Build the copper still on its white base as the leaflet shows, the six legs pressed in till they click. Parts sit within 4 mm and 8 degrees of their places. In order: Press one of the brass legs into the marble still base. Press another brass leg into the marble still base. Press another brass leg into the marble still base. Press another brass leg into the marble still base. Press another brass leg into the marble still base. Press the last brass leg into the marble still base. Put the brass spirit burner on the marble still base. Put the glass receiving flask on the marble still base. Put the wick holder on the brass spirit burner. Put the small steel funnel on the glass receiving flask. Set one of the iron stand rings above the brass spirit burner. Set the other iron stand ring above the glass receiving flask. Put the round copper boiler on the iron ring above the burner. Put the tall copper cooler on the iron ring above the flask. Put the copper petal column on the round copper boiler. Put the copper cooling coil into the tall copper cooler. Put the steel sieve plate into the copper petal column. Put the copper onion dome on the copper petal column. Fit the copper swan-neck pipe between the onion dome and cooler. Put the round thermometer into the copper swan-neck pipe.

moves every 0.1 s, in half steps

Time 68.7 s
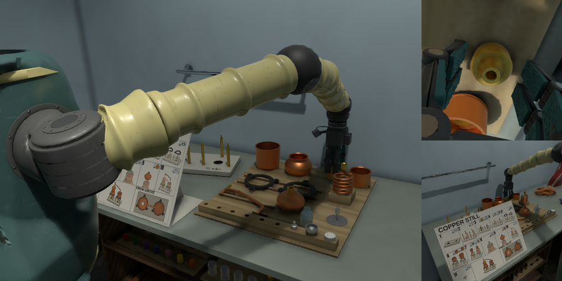C520 R605646565500600500555500584064e547539470

R497528500
R497514500
hold
hold
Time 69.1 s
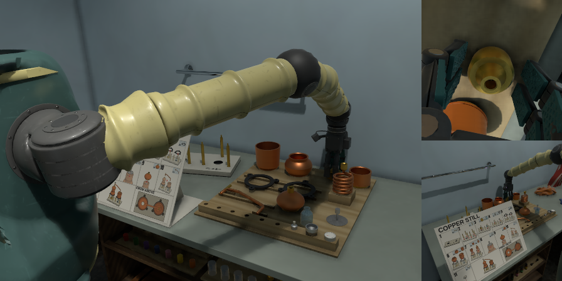C520 R604649565500600500555500584064e547541471

R500498500500500500460
R500498500500500500460
R499500499500500500460
R497500500500500500460
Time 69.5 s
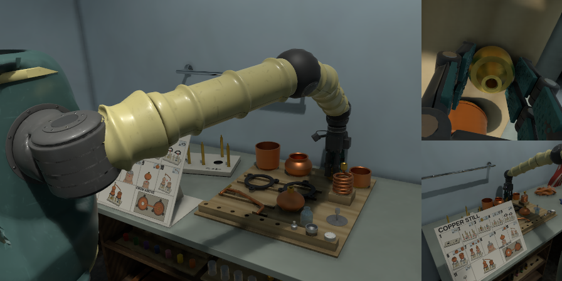C520 R604648565500600500555500584047e547541471

R500500500500500500490
R500500500500500500490
R499500499500500500490
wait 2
R499500501
hold
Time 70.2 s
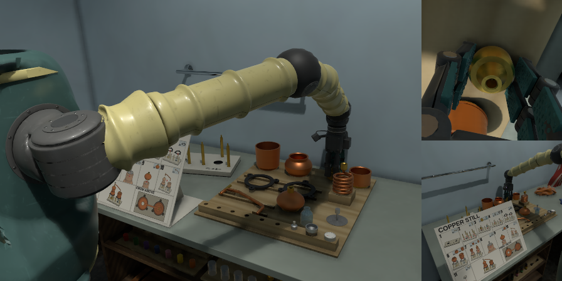C520 R604648565500600500555500584047e547541471

hold
R494472503
R486444506e499462489
R464420513e497442489
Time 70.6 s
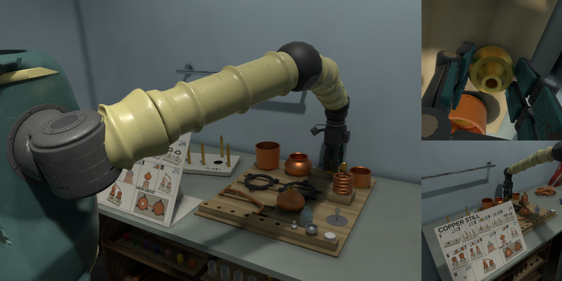C520 R603643565500600500555500584047e547537470

R440418521500496500500e490432491
R425422529
R415436531499496501500
R407452534499494501500
